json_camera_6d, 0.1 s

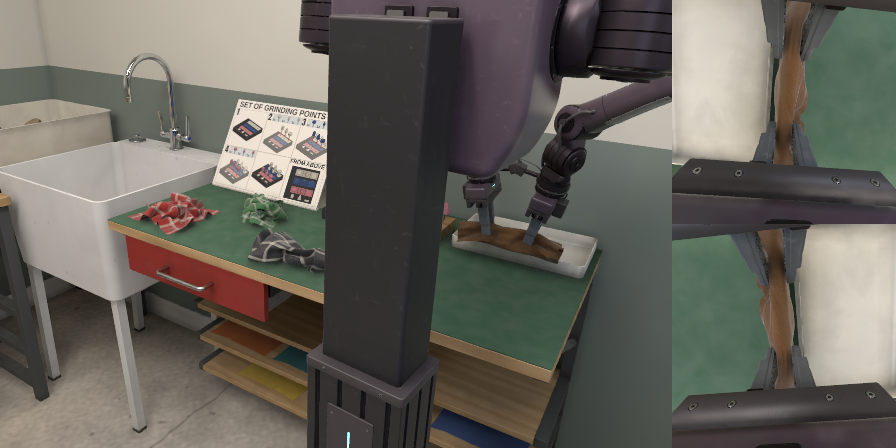R 444 29 1247, -14 82 55, 54 -41 74, 18. L 362 9 1295, 21 91 35, -53 41 -74, 18. Base. Camera 1404, 2 -92 -38
{"right": {"position": [0.444, 0.029, 1.247], "rotation": [-0.832, -0.402, 0.383, 0.536, -0.406, 0.740], "gripper": 0.018}, "left": {"position": [0.362, 0.009, 1.295], "rotation": [0.820, 0.035, -0.571, -0.534, 0.407, -0.741], "gripper": 0.018}, "base": [0.000, 0.000, 0.000]}

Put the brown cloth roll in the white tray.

{"right": {"position": [0.460, 0.020, 1.267], "rotation": [-0.835, -0.403, 0.375, 0.536, -0.435, 0.724], "gripper": 0.010}, "left": {"position": [0.377, -0.002, 1.316], "rotation": [0.816, 0.032, -0.578, -0.531, 0.437, -0.726], "gripper": 0.010}, "base": [0.000, 0.000, 0.000]}
